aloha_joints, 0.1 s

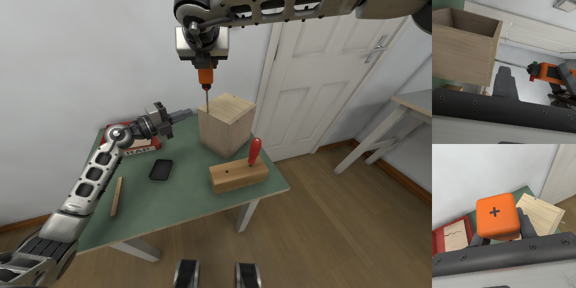R joints 120 4 -105 83 -110 69 82, 570 56 342, 78 5 -63, 7 -100 0, 42. L joints 15 27 -10 106 -90 41 39, 524 116 206, 62 -79 0, 0 0 100, 0. Torso joints 362. Base. Head 3 46. Camera 118 4 477, 70 3 -71, 5 -100 0
[0.264, 0.471, -0.183, 1.855, -1.572, 0.716, 0.688, 0.00, 2.086, 0.073, -1.824, 1.450, -1.916, 1.213, 1.430, 0.38, 0.362, 0.000, 0.000, 0.000, 0.049, 0.798]

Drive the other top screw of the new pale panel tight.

[0.271, 0.469, -0.185, 1.846, -1.572, 0.719, 0.689, 0.00, 2.051, 0.056, -1.841, 1.423, -1.883, 1.215, 1.411, 0.29, 0.360, 0.000, 0.000, 0.000, 0.049, 0.798]
